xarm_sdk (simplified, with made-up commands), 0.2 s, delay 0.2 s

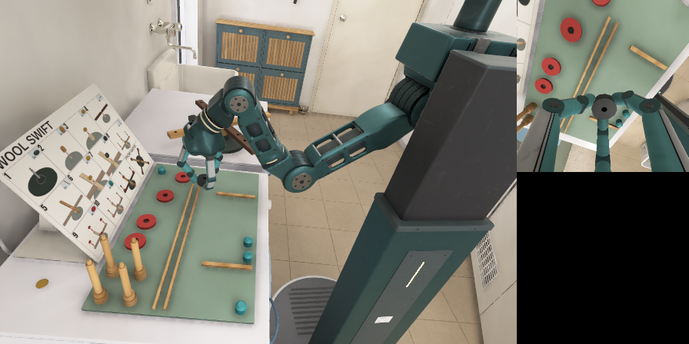R 42 516 149, 0 0 -100, -19 -98 0, 29, tips 0 -21 151, 20 12 152, -20 11 152. Base. Camera -563 505 621, 79 -17 -58, -12 -99 12
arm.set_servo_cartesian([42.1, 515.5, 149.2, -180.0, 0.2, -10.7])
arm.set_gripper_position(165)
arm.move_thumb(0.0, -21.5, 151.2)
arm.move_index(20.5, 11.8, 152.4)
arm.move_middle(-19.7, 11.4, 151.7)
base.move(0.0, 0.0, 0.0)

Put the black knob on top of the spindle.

arm.set_servo_cartesian([145.8, 505.3, 149.2, -180.2, 0.0, -22.6])
arm.set_gripper_position(81)
arm.move_thumb(0.0, 10.4, 132.4)
arm.move_index(-19.5, -11.2, 118.4)
arm.move_middle(19.3, -9.6, 121.7)
base.move(-0.1, 0.0, 0.0)
